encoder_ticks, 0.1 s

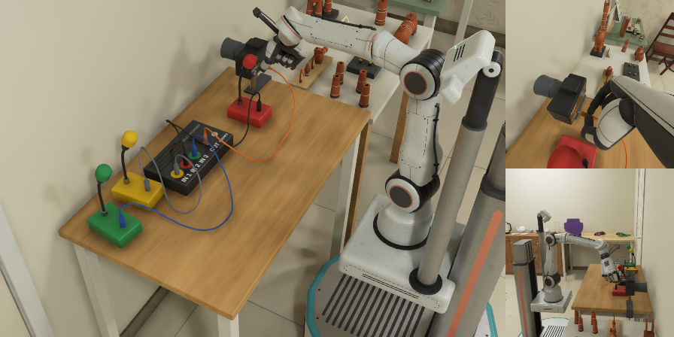R joints 13 -1 100 -45 64 81, 627 -197 138, 45 15 -88, 0 -98 -17, 0, tips 26 53 155, 26 78 157, 9 64 88, -14 62 79, -32 59 72. Torso joints 246. Base. Camera -146 1281 1266, 35 -64 -69, -88 -48 0
2201,2036,3189,1540,2774,2975,0,26,53,155,26,78,157,9,64,88,-14,62,79,-32,59,72,246,0,0,2048

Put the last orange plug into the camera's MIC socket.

2201,2053,3170,1541,2791,2954,1,27,60,152,27,72,154,9,64,89,-15,61,79,-31,59,72,246,0,0,2048
